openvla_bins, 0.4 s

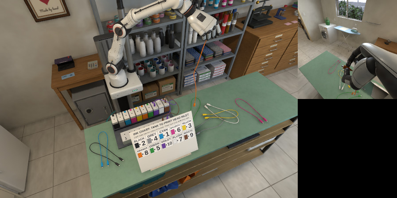R 364 -370 977, 46 34 82, 63 53 -57, 0, tips 25 53 154, 27 80 156, 9 64 89, -15 61 79, -31 60 72. Base. Camera 1960, -7 -68 -73

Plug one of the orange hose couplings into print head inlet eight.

128 128 128 128 128 128 0 129 128 128 128 129 129 128 128 128 128 128 128 128 128 128 128 128 128
